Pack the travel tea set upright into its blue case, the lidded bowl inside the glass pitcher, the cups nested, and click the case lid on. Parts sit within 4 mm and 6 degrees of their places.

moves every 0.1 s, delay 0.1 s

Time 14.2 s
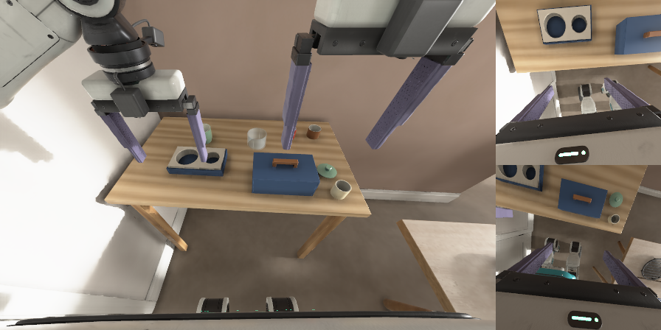C547 R531542301500600500600500501128e597509290 L456565316500600500600500501128e394530290 E499548

hold
B501500496
B504500487
B508500474
L501500501 B511500462
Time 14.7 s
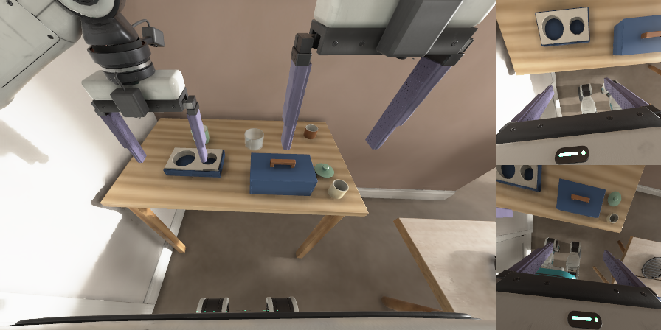C547 R531542302500600500600500501128e597509290 L456565316500600500600500501128e394530290 E499548

B515499451
R501500500 L501500500 B518499441
B519499434
R501500500 B520499429
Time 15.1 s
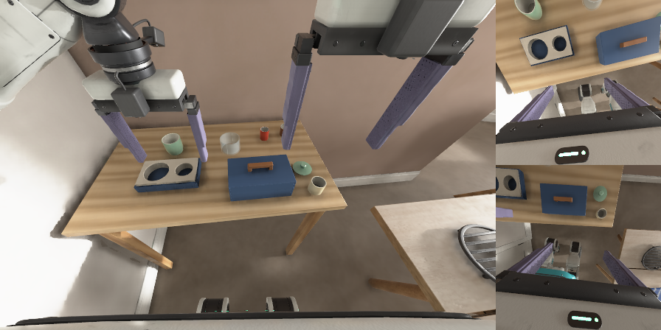C547 R531542301500600500600500501128e597509290 L456565316500600500600500501128e394530290 E499548

B522498426
B522498426
L501500501 B521499428
R500500499 B520499433
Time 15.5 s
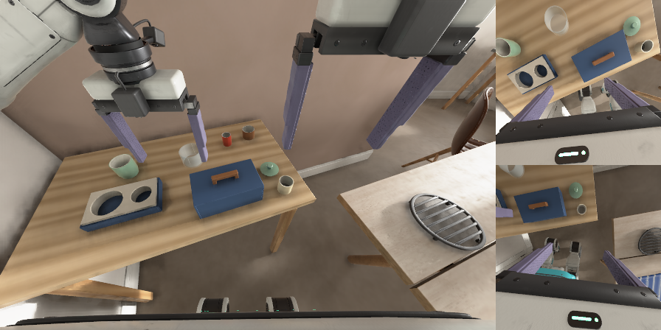C547 R531542301500600500600500501128e597509290 L456565316500600500600500501128e394530290 E499548

B518499439
B515499447
B512499457
L499500499 B509500470
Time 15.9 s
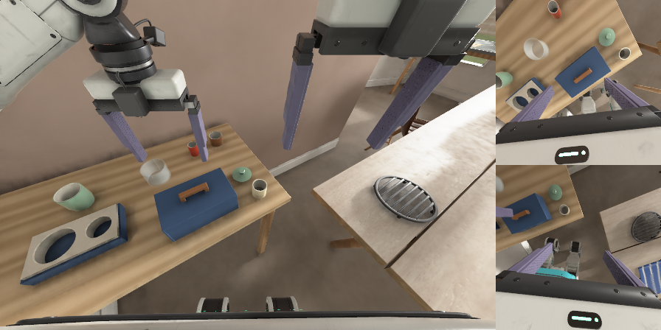C547 R531542301500600500600500501128e597509290 L456565316500600500600500501128e394530290 E499548

R499500500 B505500482
hold
R499500500 L499499499
hold
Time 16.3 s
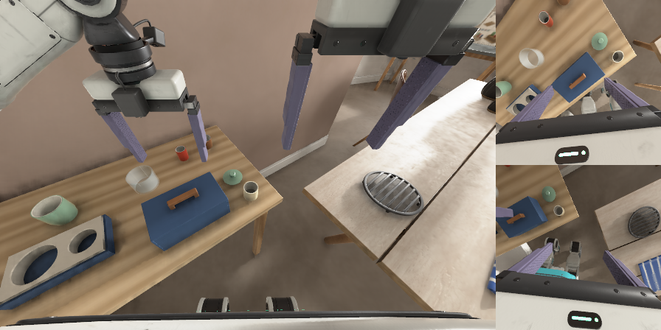C547 R531542302500600500600500501128e597509290 L456565316500600500600500501128e394530290 E499548

hold
hold
hold
E512499
E539498
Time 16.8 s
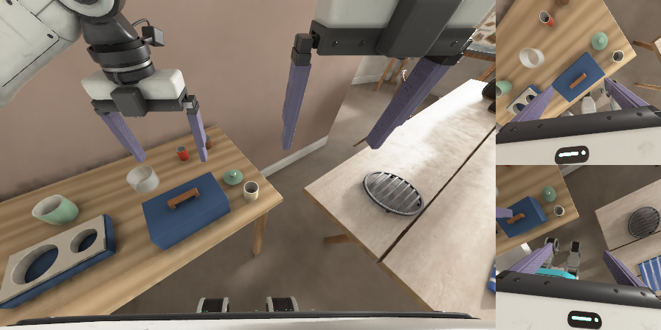C547 R531542302500600500600500501128e597509290 L456565316500600500600500501128e394530290 E499548

E572496
E596494
E602494
E587495
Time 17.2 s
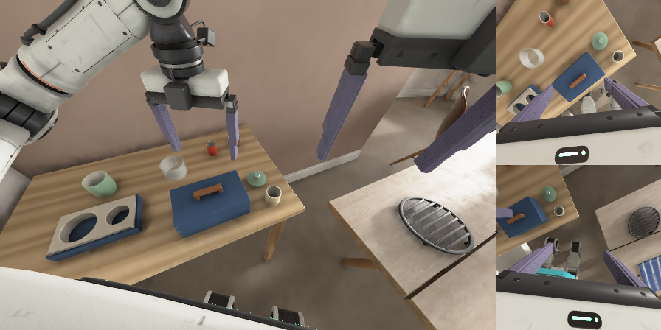C546 R550542288500600500595500470128e610509257 L484565324500600500596500470128e416531319 E517547

E555497
hold
hold
hold
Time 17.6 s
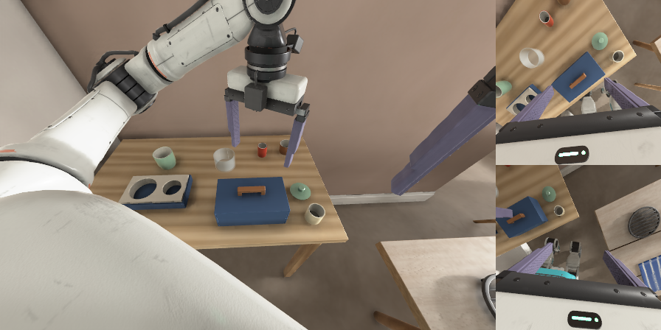C545 R563543273500600500585500448128e613509229 L507566325500600500586500448128e440531336 E531546

hold
hold
hold
R504506496e504499491 L495505507500500500477e491498499
R509512492e508498480 L490511514e481495499
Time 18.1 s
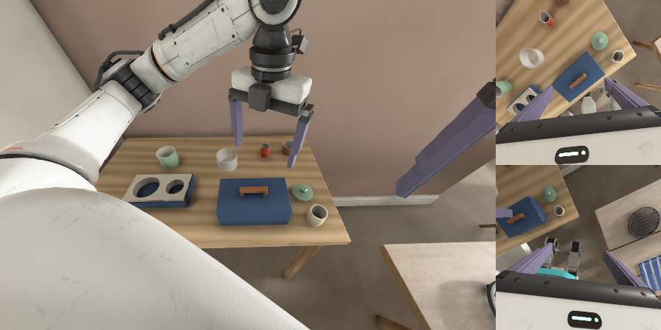C545 R563543273500600500585500448128e612509228 L507566325500600500585500448128e441531336 E531546

R515520486e512497468 L485518523e471492496
R520527482e513497459 L480523531e467492494
R523531479e513501455 L477526535e468501494
R524532478e512511459 L475528537e473510494
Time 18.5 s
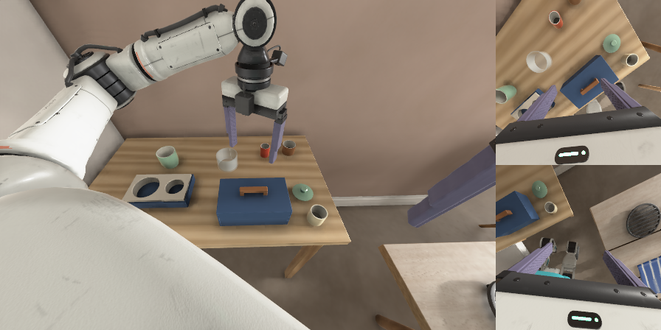C545 R572555265500600500585500447128e619509210 L498576339500600499585500448105e426529334 E531546

R523532479 L475528538e476512494
R520531482 L475528537
R514525488 L476529537
R507518494 L476530536
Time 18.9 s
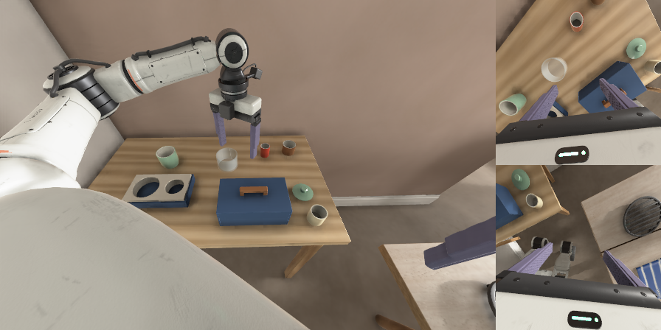C545 R580568257499600500585500448128e622517197 L487589355500600499585500448105e417534331 E531546

R503510497 L477531534
R501503499 L480530530
L486525521
L493519512
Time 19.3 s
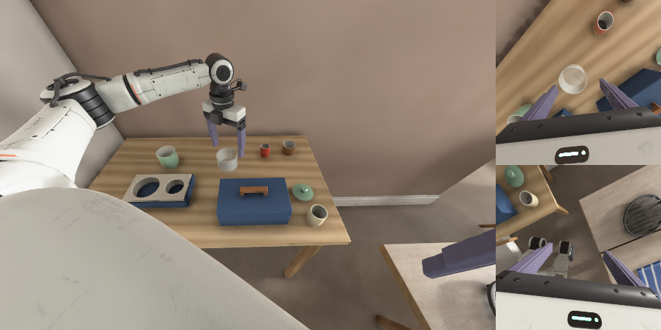C545 R581571256500600500585500448128e623518196 L479601367500600499585500448105e414538330 E531546

L497511505
hold
hold
hold
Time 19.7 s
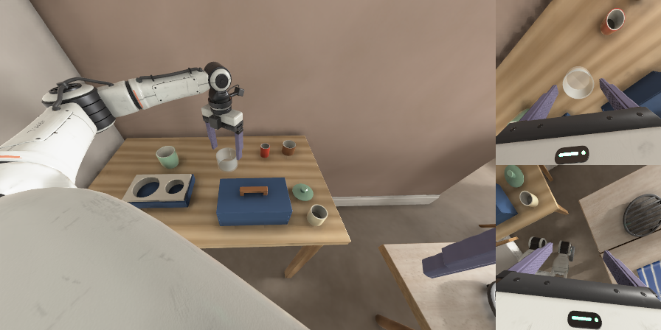C545 R581571256500600500585500447128e623518196 L478605369500600500585500448105e414540330 E531546

L501504500
L500509500
L500512499
L500513499
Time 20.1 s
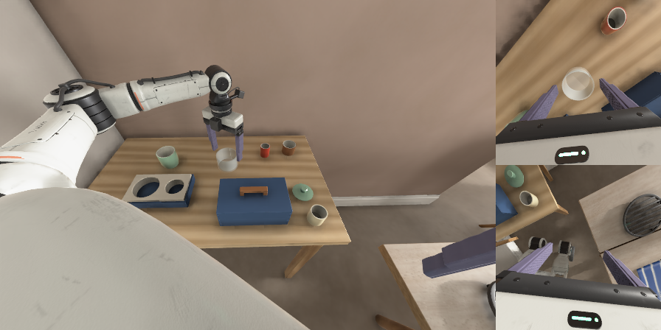C545 R581571256500600500585500447128e623518196 L478608369500600500585500448105e414541330 E531546

L500512500
L500510500
L500506500
hold
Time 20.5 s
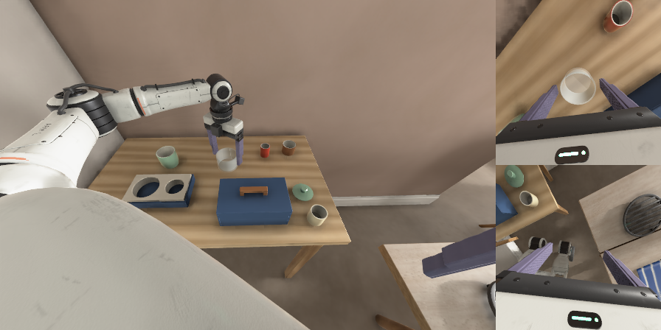C545 R581571256500600500585500447128e623518196 L478612369500600500585500448105e414542330 E531546

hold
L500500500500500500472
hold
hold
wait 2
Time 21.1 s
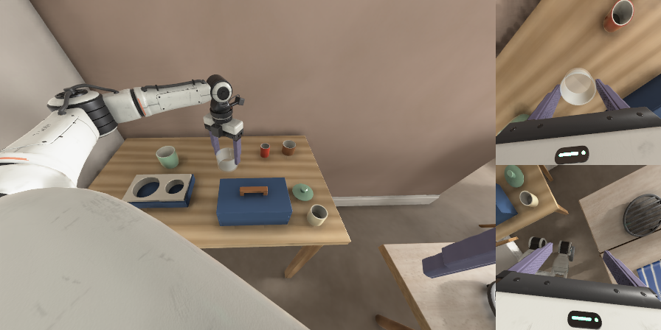C545 R581571256500600500585500447128e623518196 L478612369500600500585500448081e414542330 E531546

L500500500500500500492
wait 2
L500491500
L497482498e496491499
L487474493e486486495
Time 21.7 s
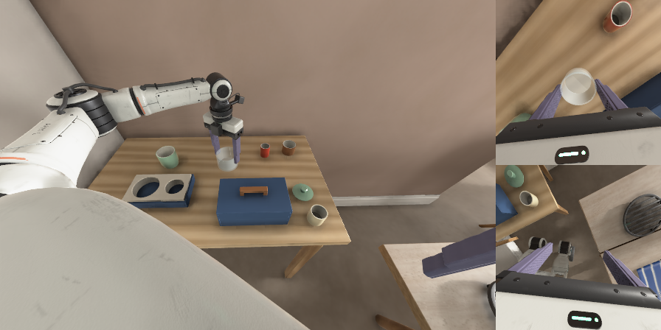C545 R581571256500600500585500447128e623518196 L477609369500600500585500448082e413541329 E531546

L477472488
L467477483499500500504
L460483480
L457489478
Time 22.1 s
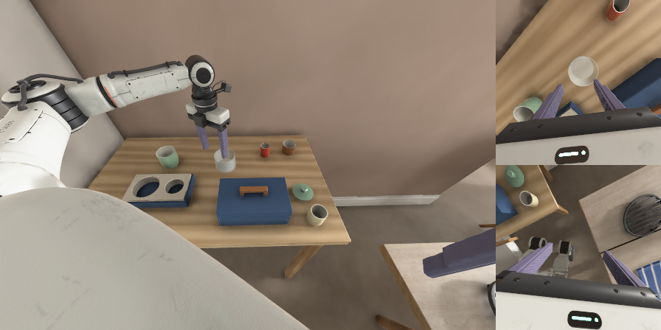C545 R581570256500600500585500447128e623518196 L464598362500600500585500448073e400536322 E531546

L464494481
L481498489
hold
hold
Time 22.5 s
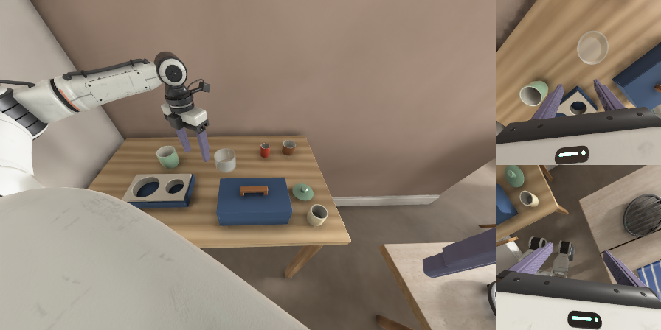C545 R581570256500600500585500447128e623518196 L454596357500600500585500448077e391535316 E531546

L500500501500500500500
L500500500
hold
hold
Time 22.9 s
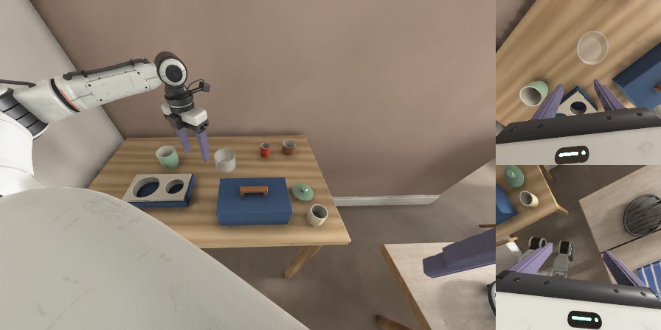C545 R581570256500600500585500447128e623518196 L454596357500600500585500448077e391535316 E531546

L507501504500500500528
L515503508
L525505513
L533507517
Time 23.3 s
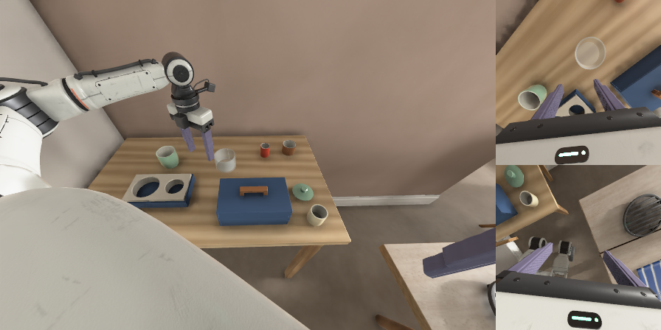C545 R581570256500600500585500447128e623518196 L461598360500600500585500448078e397536320 E531546

L536509518
L534511517
L524513513
L514512508
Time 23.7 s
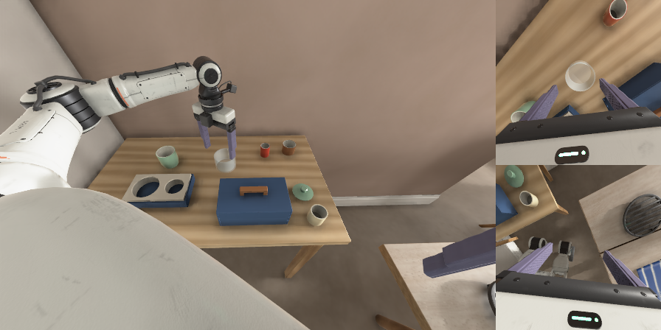C545 R581570256500600500585500447128e623518196 L474602367500600499585500448105e410539328 E531546

L506507503
hold
L500500500
hold
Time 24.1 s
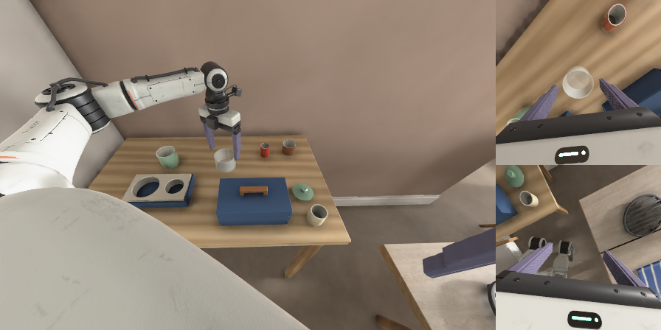C545 R581570256500600500585500448128e623518196 L476604368500600500585500448105e412539329 E531546

L500501500
L500505500
L500510501
L500512501
L500512500
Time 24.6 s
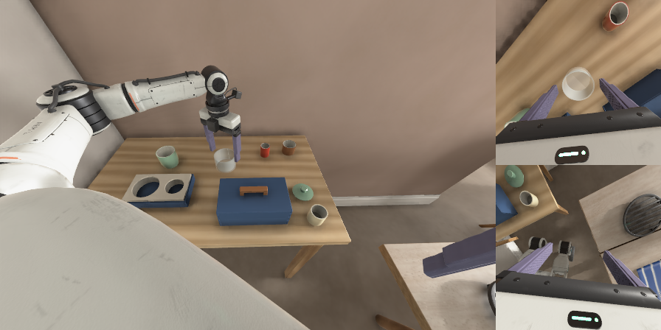C545 R581570256500600500585500447128e623518196 L476608368500600500585500448105e412541329 E531546

L500512500
L500511500
L500507499
L500502500
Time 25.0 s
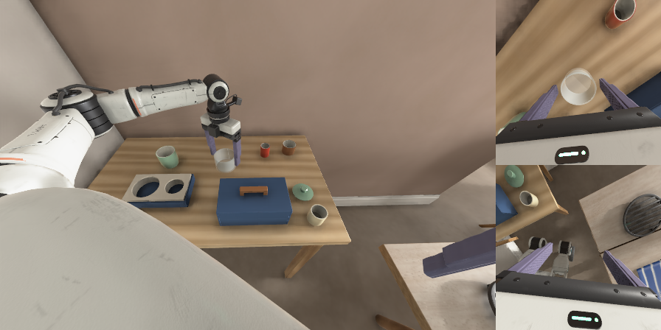C545 R581570256500600500585500447128e623518196 L476612368500600500585500448105e412542329 E531546

hold
L500500500500500500472
hold
hold
hold
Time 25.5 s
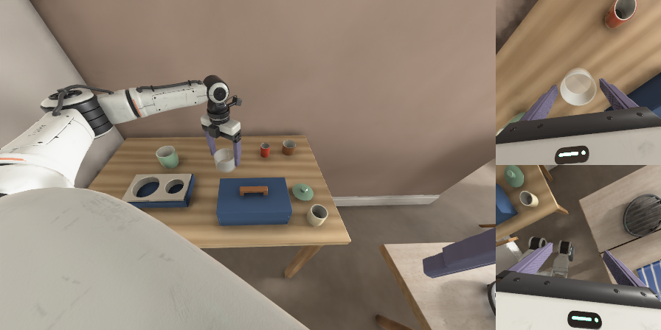C545 R581570256500600500585500447128e623518196 L476612368500600500585500448098e412542329 E531546

hold
hold
L500500500500500500494
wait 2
L499492500
L497483499e496491499
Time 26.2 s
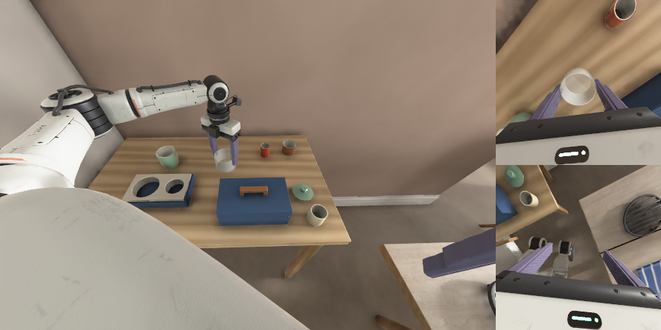C545 R581570256500600500585500447128e623518196 L476611368500600500585500448081e412542329 E531546

L489474494
L478471488
L468475484
L462482481
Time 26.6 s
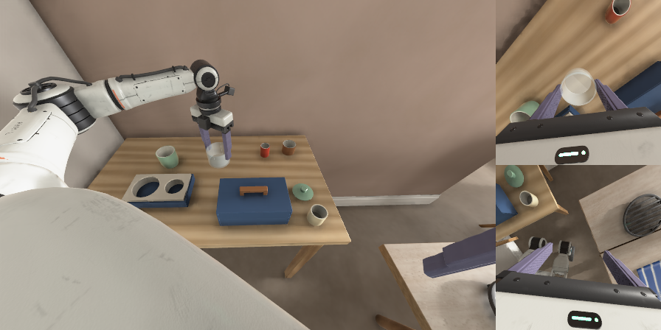C545 R581570256500600500585500447128e623518196 L467600363500600501585500448081e402537324 E531546

L459489478
L458493477
L457496478
L457497478
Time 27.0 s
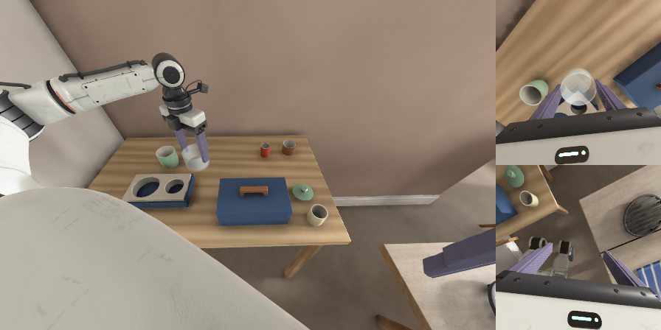C545 R581570256500600500585500447128e623518196 L448596354501600501585500448081e386535310 E531546

L457498478
L457500478
L457501478
L457502478e480496458
